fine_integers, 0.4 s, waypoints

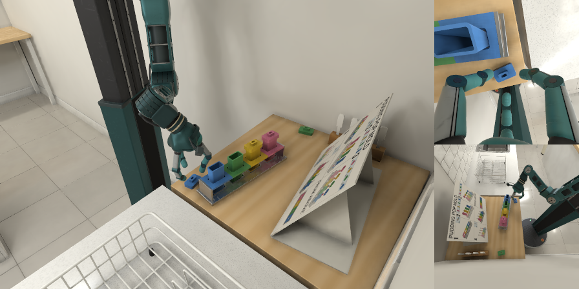R 279 -302 972, 4 -2 -100, -94 -34 -3, 54, tips 0 -36 152, 30 18 153, -30 18 152. Base. Camera 599 -906 1549, -28 76 -59, 95 32 -5
27878,-30162,97183,-25680,17973,-604,5418,0,-3585,15241,3044,1757,15269,-3047,1759,15242,0,0,0

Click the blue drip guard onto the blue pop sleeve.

27916,-30076,92784,-25752,18026,-629,5459,0,-3587,15246,3065,1785,15276,-3092,1743,15250,-9,0,-5
